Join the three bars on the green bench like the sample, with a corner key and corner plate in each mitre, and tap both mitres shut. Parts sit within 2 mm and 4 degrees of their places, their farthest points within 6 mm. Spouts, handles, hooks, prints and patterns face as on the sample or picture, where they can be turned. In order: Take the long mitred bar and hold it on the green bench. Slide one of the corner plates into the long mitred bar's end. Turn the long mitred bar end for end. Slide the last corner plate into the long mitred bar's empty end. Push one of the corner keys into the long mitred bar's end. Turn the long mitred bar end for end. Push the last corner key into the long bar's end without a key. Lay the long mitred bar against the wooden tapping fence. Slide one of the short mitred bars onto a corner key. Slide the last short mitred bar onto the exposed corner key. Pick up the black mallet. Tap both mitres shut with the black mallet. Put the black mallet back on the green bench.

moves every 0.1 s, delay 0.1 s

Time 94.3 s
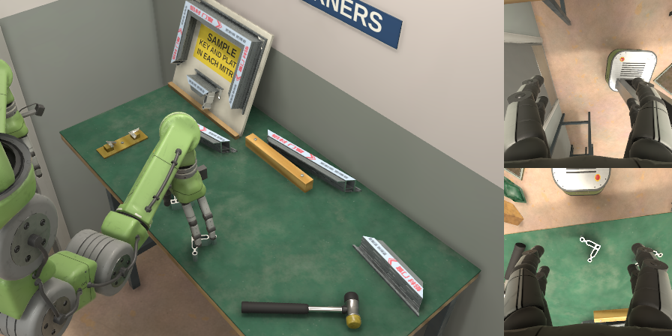C542 R463742476500600500445500584126t518426647i518574647m482574647r482426647e433695407 L352742529500600500555500416126t518574647i518426647m482426647r482574647e364698455

R500499499 L500499499
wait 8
R501499498500498500500 L501499499t500499500i500501500m500501500r500499500
R508498498500486500500t500506500i500494500m500494500r500506500 L510498501t500494500i500506500m500506500r500494500
R517496497500473500500t500512500i500489500m500489500r500511500 L521496504t500488500i500512500m500512500r500488500
R523495497501464500500t500511500i500489500m500489500r500511500 L533494507t500489500i500512500m500512500r500488500
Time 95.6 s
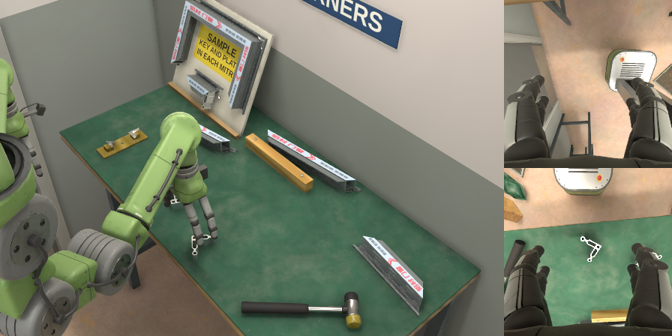C542 R466742476500600500434500575124t518430647i518570647m482570647r482430647e434694408 L355742529500600500555500417124t518570647i518430647m482430647r482570647e364698455

R525495496501460500500t500509499i500489499m500489499r500510499 L541493510t500491500i500511500m500511500r500489500
R525494497500458500500t500506500i500489500m500489500r500511500 L546492511t500494500i500511500m500511500r500489500
R525494497500458499500t500505500i500489500m500489500r500511500 L548492512t500495500i500511500m500511500r500489500
R525494496500459499500t500505500i500488500m500488500r500512500 L548492512t500495500i500511500m500511500r500489500e506497520
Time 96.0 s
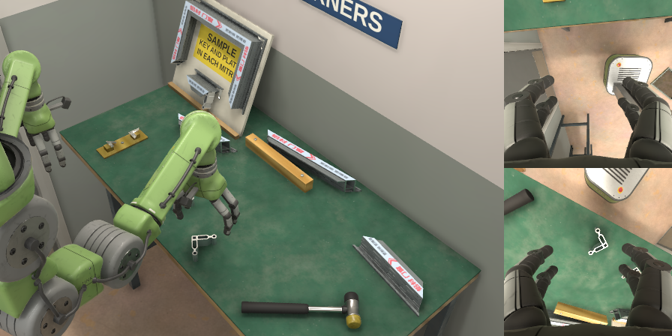C542 R477740475499600500403499525098t518442647i518555647m482555647r482444647e439689410 L373739534499600500555500416097t518558647i518445647m482445647r482555647e364694461

R525493497500459500500t500507500i500489500m500489500r500511500 L547492512t500493499i500511497m500511497r500489497
R525494497500458500500t500508500i500489500m500489500r500511500 L545492511t500492500i500511493m500511493r500489493
R525494497501459500500t500508500i500488500m500488500r500512500 L541492510t500491500i500512488m500512488r500488488
R522495496501464499500t500509500i500488500m500488500r500512500 L532494507t500491498i500512487m500512487r500488487
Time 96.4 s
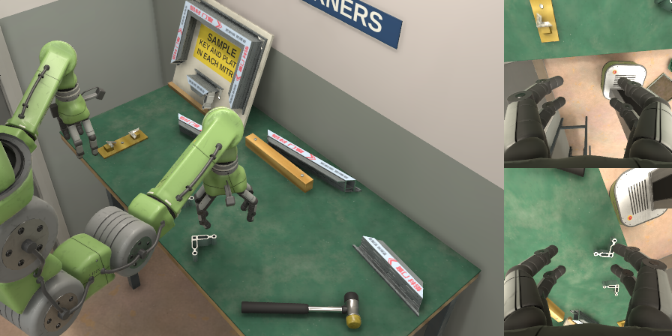C542 R486738475499600500404499471079t518449647i518544647m482544647r482456647e443685411 L391737539499600500555500417077t518551646i518458644m482458644r482542644e368693468

R517495496500471499500t500509500i500490500m500489500r500511500 L522495504t500491493i500511490m500511490r500489490
R509497497500484500500t500509500i500495500m500495500r500505500 L510497501t500491490i500510495m500510495r500490495
R502498499500495500500t500510500i500496500m500497500r500504500 Lt500490487i500509498m500509498r500491498
R499499499t500502500i500495499m500495499r500505499 L499499499t500489490i500505500m500505500r500495500
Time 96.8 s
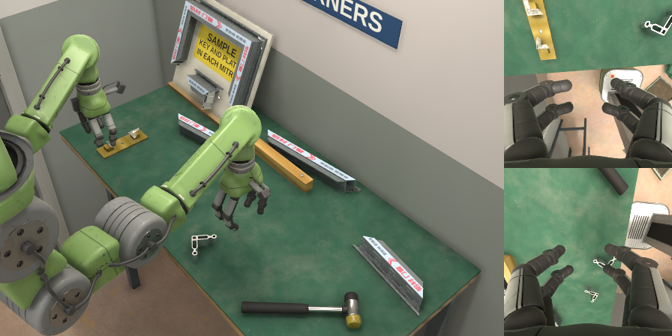C542 R494736474499600500424499435056t518460647i518532647m482532647r482468647e447681413 L401735542499600500555500417051t518539640i518472631m482472631r482528631e371690473

Rt500510498i500482495m500482495r500518495 Lt500491494i500505500m500505500r500495500
Rt500504500i500499500m500499500r500501500 Lt500493498i500505500m500505500r500495500
Rt500505500i500504501m500504501r500496501 Lt500493500i500505500m500505500r500495500
R500499498 L500499498
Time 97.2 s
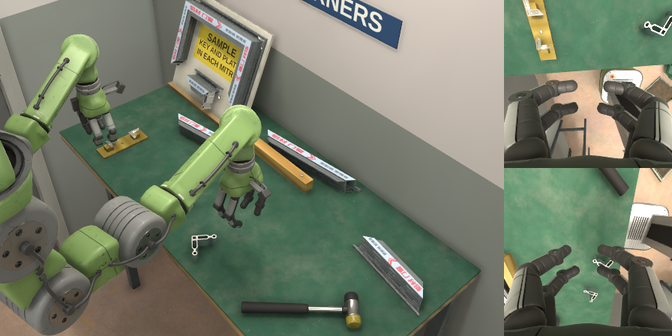C542 R494736474500600500424500435038t518469646i518523645m482523645r482477645e447681413 L401735542500600500555500417030t518526631i518480631m482480631r482520631e371690473

Lt500496500
Lt500496500
R499499498 L499499498t500499500
Lt500498498i500504498m500504498r500496498
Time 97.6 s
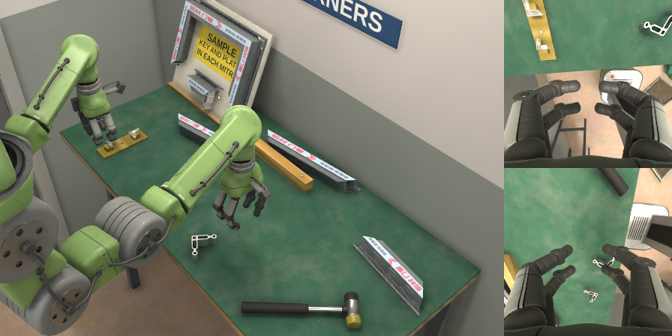C542 R494736474500600500424499435043t518470646i518529647m482529647r482471647e447681413 L401735542500600500555500416023t518521631i518482631m482482631r482518631e371690473

Lt500498500i500499500m500499500r500501500
R500502499 L500501498t500498500i500499500m500499500r500501500
R500508499e500507500 L500508498e501510501
R499516499e500514500 L500516499e501518501
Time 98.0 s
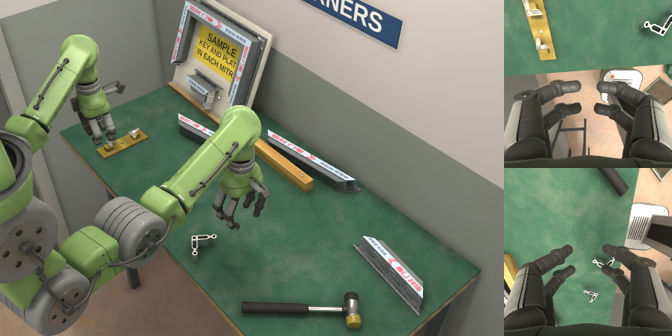C542 R494737474500600500424500435043t518470646i518529647m482529647r482471647e447682413 L401735541500600500555500417020t518518631i518482630m482482630r482518630e371692473

R499521498e500519500 L499521499e500521501
R500519499e500519500 L499519499e500520500
R500514499e501517500 L499514499e501517501
R500506499 L500505499
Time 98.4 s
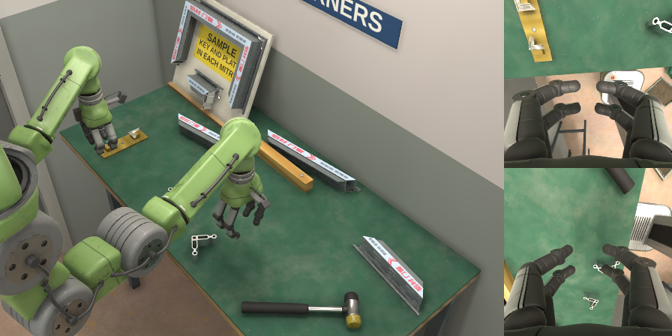C542 R494746474500600500424499435043t518470646i518529647m482529647r482471647e447690412 L401744541500600500555500416020t518518631i518482630m482482630r482518630e371701473

hold
hold
R499500498
hold
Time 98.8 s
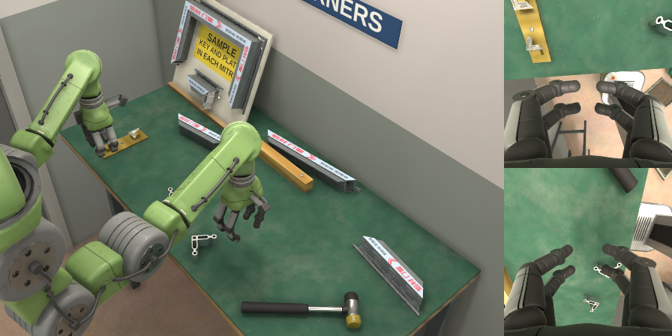C542 R494746474500600500424499435043t518470646i518529647m482529647r482471647e447691413 L401745541500600500555500416020t518518631i518482630m482482630r482518630e371701473

B501500500
B505502501
B513505503
B523508505
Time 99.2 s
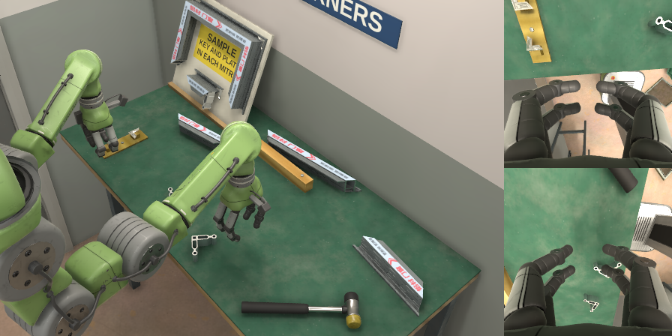C542 R494746474500600500424500435043t518470646i518529647m482529647r482471647e448691413 L401745542500600500555500417020t518518631i518482630m482482630r482518630e371701474

B532511507
B538514508
B544516510
B549518511
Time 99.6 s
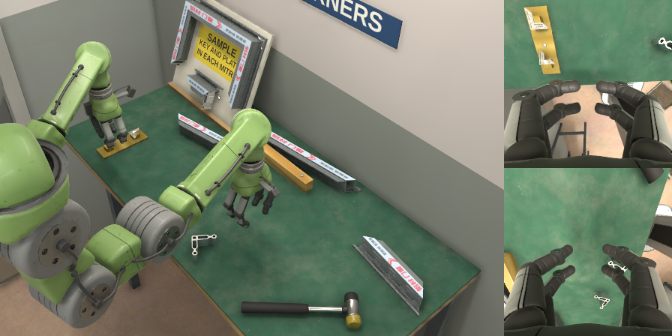C542 R500746487500600500425500433043t518470646i518529647m482529647r482471647e456691425 L407745553500600500557500418020t518518631i518482630m482482630r482518630e378701484

B552519512
B553520511
B552519511
B550518511
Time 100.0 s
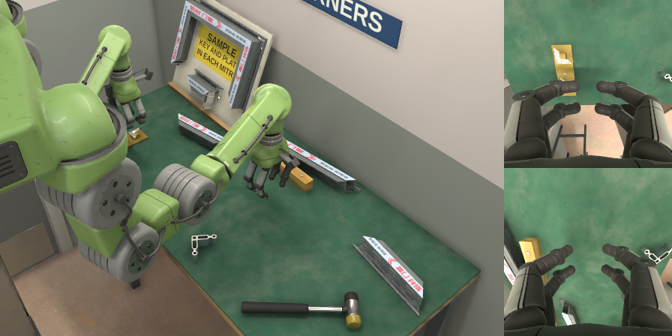C542 R512746510500600500428499431043t518470646i518529647m482529647r482471647e469691447 L416745573500600500559500420020t518518631i518482630m482482630r482518630e389701503

B547517511
B543516510
B536513508
B529510506
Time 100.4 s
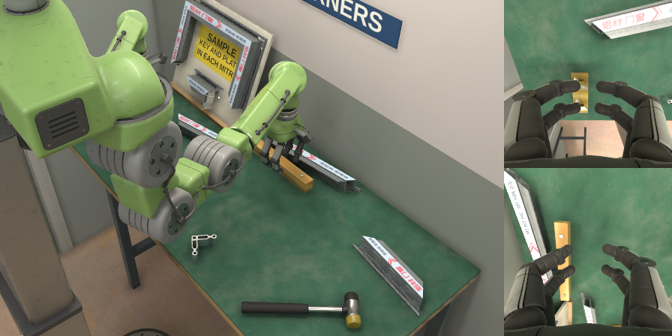C542 R521747533500600499430499429043t518470646i518529647m482529647r482471647e480691467 L423745592500600500562500422020t518518631i518482630m482482630r482518630e399701521

B520507504
B511504502
hold
hold
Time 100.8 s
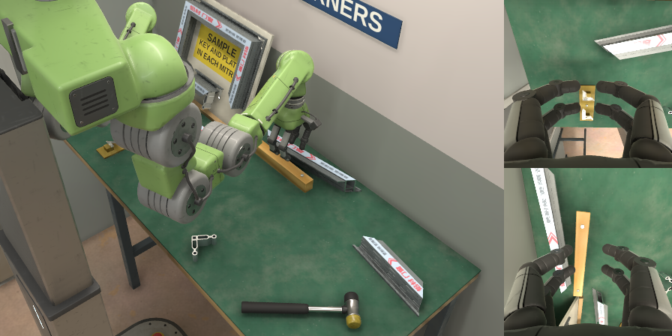C542 R525747543500600499431499428043t518470646i518529647m482529647r482471647e485691476 L427745601500600500563500422020t518518631i518482630m482482630r482518630e403701529

hold
hold
hold
hold
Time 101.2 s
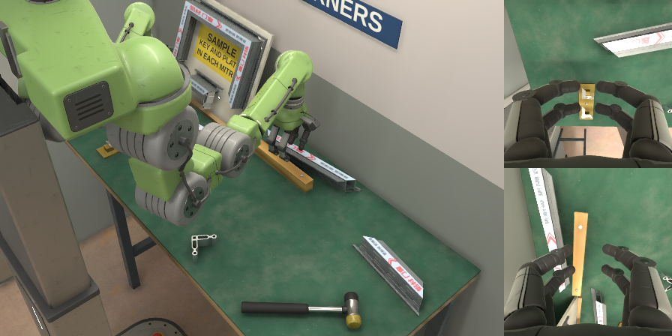C542 R525746541500600500431500428043t518470646i518529647m482529647r482471647e485691477 L426745600500600500563500422020t518518631i518482630m482482630r482518630e403701529

hold
hold
hold
hold
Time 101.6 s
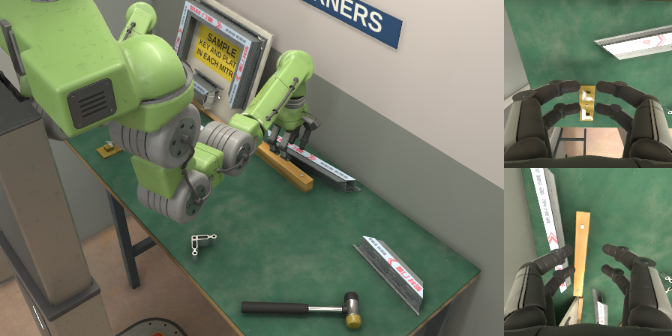C542 R525747543500600499431499428043t518470646i518529647m482529647r482471647e485691477 L427745601500600500563500422020t518518631i518482630m482482630r482518630e403701529

R507504505
R516510514
R524515521
R527517524501499500500
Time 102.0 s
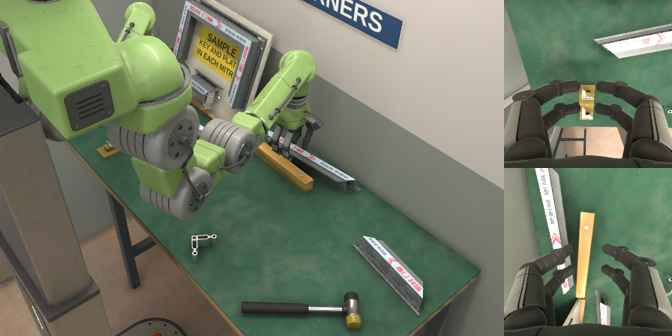C542 R528748545500600499431499428043t518470646i518529647m482529647r482471647e488690480 L426745600500600500563500422020t518518631i518482630m482482630r482518630e403701529

R523514520
R515509513
R507504505
R502500500
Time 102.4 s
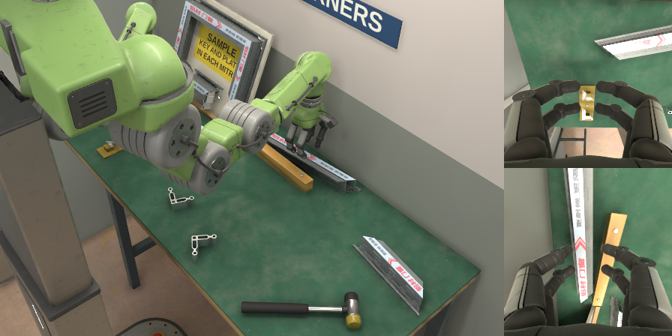C542 R538755554499600499432499427043t518470646i518530647m482529647r482471647e496685490 L427745601500600500563500422020t518518631i518482630m482482630r482518630e403701529

R500499498501500499500
hold
R500501499t500502500i500498500m500498500r500502500
R502509499t500504499i500494499m500494499r500506499
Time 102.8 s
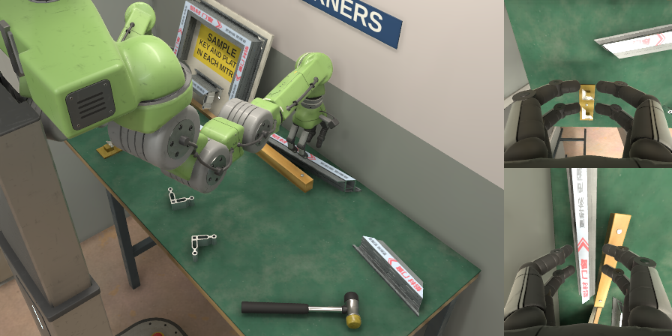C542 R538755554500600500432500427043t518470646i518530647m482529647r482471647e496686490 L426745600500600500563500422020t518518631i518482630m482482630r482518630e403701529

R503517497t500502500i500498500m500498500r500502500
R503520497t500505499i500493498m500493498r500507498
R502519497t500499501i500501501m500502501r500499501
R500516498
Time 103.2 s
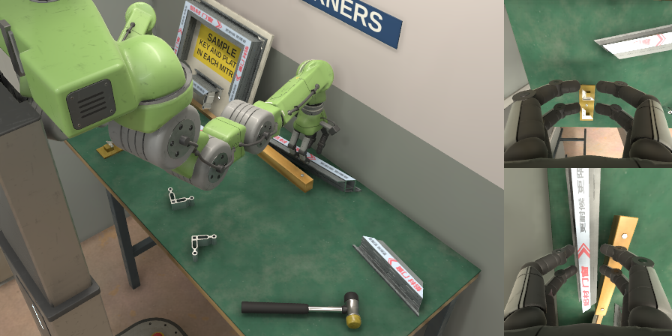C542 R539761554500600500432500427036t518474646i518526646m482525646r482474646e497687490 L426745601500600500563500422020t518518631i518482630m482482630r482518630e403701529

R500514498t500501501i500500501m500499501r500500501
R501509500t500505500i500499500m500499500r500504500
R501505500500500499500t500503500r500501500
R502502500t500507498i500489497m500489497r500511497
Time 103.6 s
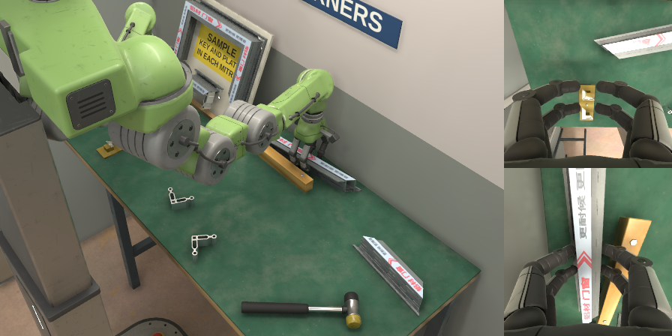C542 R540768554500600500432500427033t518476647i518525647m482525647r482476647e498688492 L426745601500600500563500422020t518518631i518482630m482482630r482518630e403701529

R501503500t500514495i500477492m500478492r500521492
R501504500t500519493i500471489m500472489r500528489
R501504500t500496502i500505502m500505502r500495502
Rt500493502i500507503m500507503r500493503
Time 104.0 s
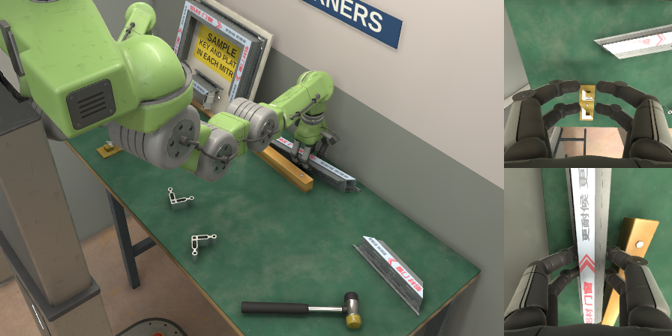C542 R541769555501600500432501427016t518484644i518516644m482516644r482484644e498687493 L426745601500600500563500422020t518518631i518482630m482482630r482518630e403701529

Rt500492503i500508503m500507503r500492503
Rt500497501i500504502
Rt500503500i500497500m500498500r500503500
R499499498t500507500i500494500m500494500r500506500
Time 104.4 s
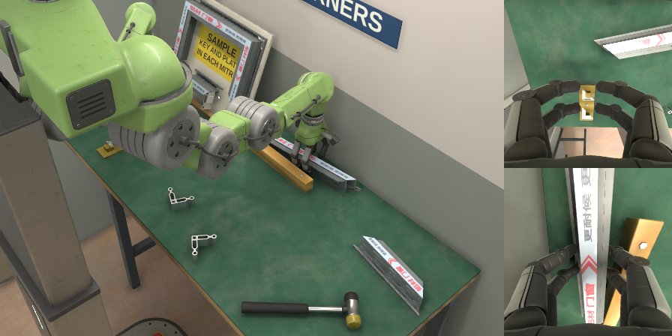C542 R541770555501600500432500427030t518477647i518523647m482523647r482477647e499687493 L426745601500600500563500422020t518518631i518482630m482482630r482518630e403701529

Ri500493499
R499499498t500506500i500494500m500494500r500506500
Rt500506499i500499499m500500499r500506499
Rt500502499i500498499m500498499r500502499
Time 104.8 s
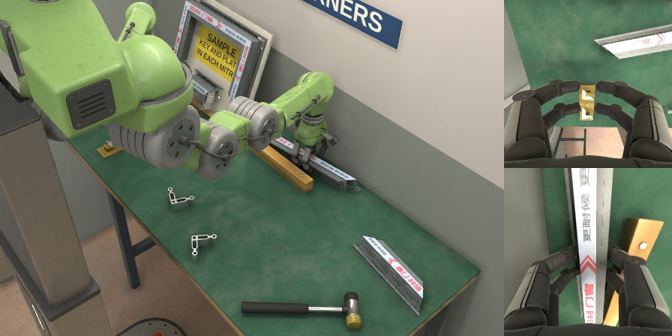C542 R541770555501600500432500427019t518483647i518518647m482518647r482483647e499687493 L426745601500600500563500422020t518518631i518482630m482482630r482518630e403701529

Rt500511495i500483493m500483493r500515493
Rt500520490i500468484m500468485r500527486
Rt500527485i500460476m500460477r500536478
Ri500462478m500462478
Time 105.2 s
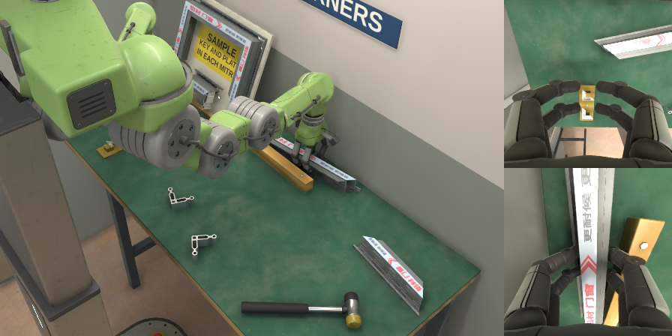C542 R541770555501600500432500427015t518485646i518516646m482517646r482485646e499687493 L426745601500600500563500422020t518518631i518482630m482482630r482518630e403701529

hold
Rt500526486r500536479
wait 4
R499497498
hold
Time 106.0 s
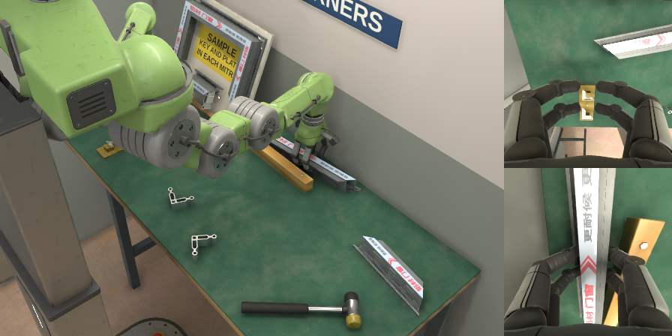C542 R541770555501600500432500427014t519486646i518516646m482516646r482485646e499687493 L426745601500600500563500422020t518518631i518482630m482482630r482518630e403701529

hold
hold
R500490499
R500482499
R500475499
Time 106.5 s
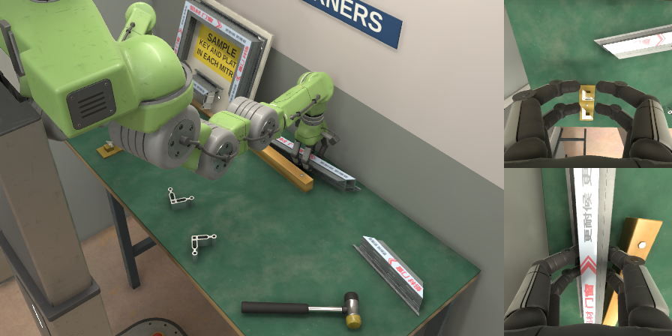C542 R541769555501600500432500427014t519486646i518516646m482516646r482485646e498687493 L426745601500600500563500422020t518518631i518482630m482482630r482518630e403701529

R500473497
R501472492500501500500
R502476483500502500500
R504486469500504501500
